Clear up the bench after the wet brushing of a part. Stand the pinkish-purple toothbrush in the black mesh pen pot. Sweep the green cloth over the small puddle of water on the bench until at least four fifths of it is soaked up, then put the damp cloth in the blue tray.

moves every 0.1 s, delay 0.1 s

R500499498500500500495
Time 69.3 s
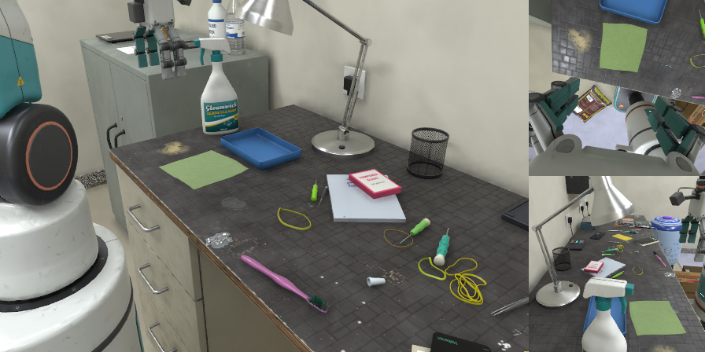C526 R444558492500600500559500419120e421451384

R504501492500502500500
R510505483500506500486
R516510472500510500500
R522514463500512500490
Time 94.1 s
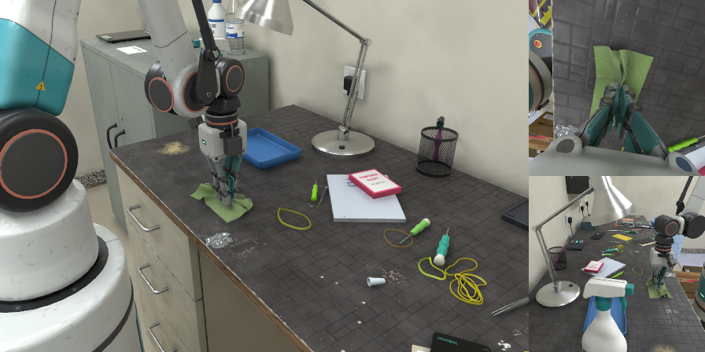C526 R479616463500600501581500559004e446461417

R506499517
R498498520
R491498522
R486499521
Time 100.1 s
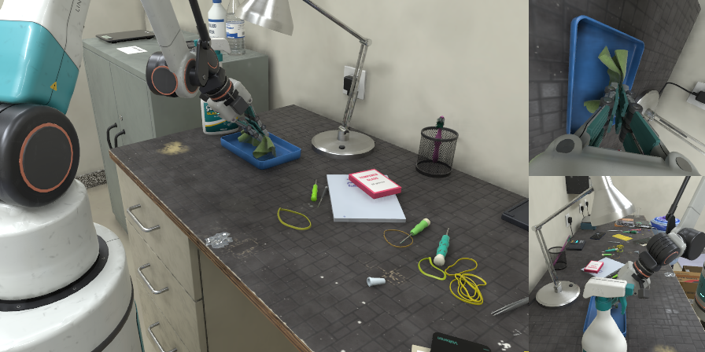C526 R493609529549579536564439546004e440472439

R500506500
hold
R500499498
hold
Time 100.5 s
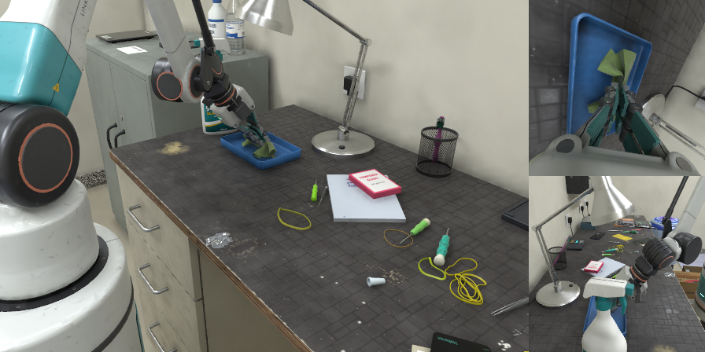C526 R494612529548581534565441548004e441474442

R500498499500500500535
hold
hold
hold
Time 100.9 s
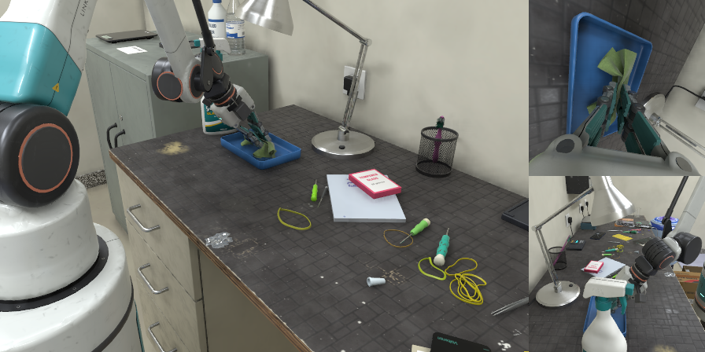C526 R494612529548581534565441548019e441474442

hold
hold
R497495497501500500500
R492488493
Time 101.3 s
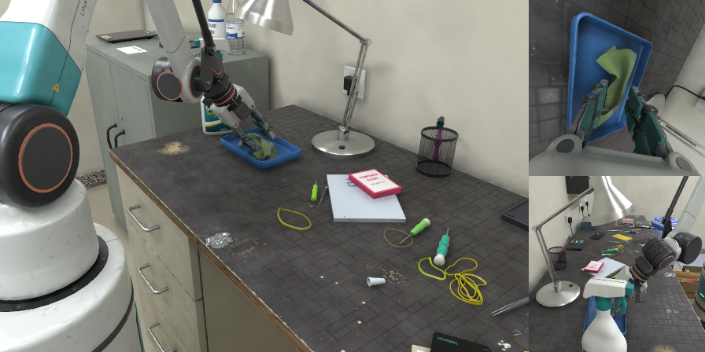C526 R493611529548581535565441547039e441474442

R486479489501500499500
R480472485501500498503
R476469482501500499513
R474469480
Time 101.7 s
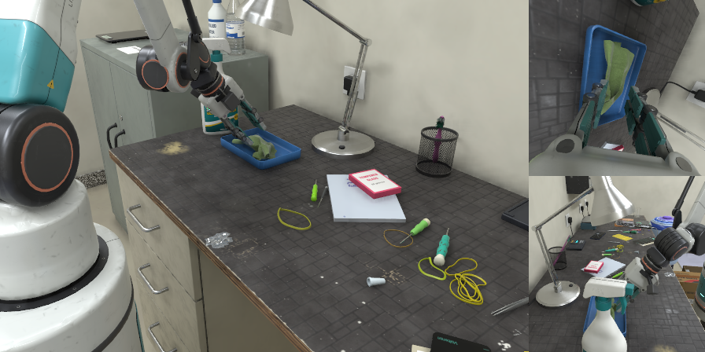C526 R487602524549580535564439547039e437468435

R473471480500500500525
R473473480499500501500
R478479484499500501508
R488488491
